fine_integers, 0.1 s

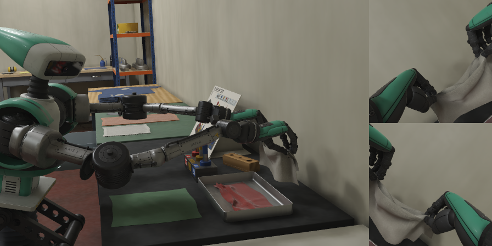R 837 -139 180, 59 21 -78, 74 26 62, 0, tips 16 38 123, 21 51 126, 5 51 125, -13 47 122, -28 49 110. L 809 43 181, 62 -3 -78, -78 5 -62, 0, tips 15 -33 124, 21 -46 124, 4 -47 126, -13 -47 121, -27 -49 109. Base. Camera 499 -1446 526, 3 98 -19, 100 -4 -5
83725,-13851,18004,15276,21636,7548,0,1591,3773,12303,2150,5055,12574,463,5137,12488,-1288,4729,12155,-2807,4854,10952,80937,4333,18069,-17857,18902,-6582,0,1466,-3331,12367,2148,-4621,12429,406,-4727,12553,-1263,-4727,12125,-2714,-4875,10871,0,0,0

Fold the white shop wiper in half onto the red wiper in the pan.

83873,-13835,17054,15316,21497,7595,0,2009,7289,10385,1784,2596,11348,497,4057,11894,-1285,4713,12147,-2799,4851,10952,81095,4515,17122,-17846,18798,-6658,0,2038,-7230,10356,1764,-2598,11341,535,-3599,11927,-1261,-4775,12122,-2710,-4879,10871,-18,7,1
